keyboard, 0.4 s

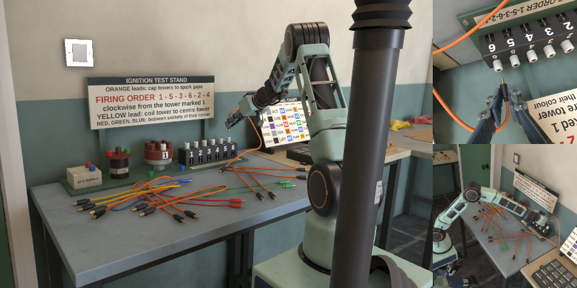R 65 232 1346, -50 55 67, -80 -1 -60, 13. Base. Camera 387, 0 23 97, 100 -2 0

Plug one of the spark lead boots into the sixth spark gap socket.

> a5 f9 w7 x13
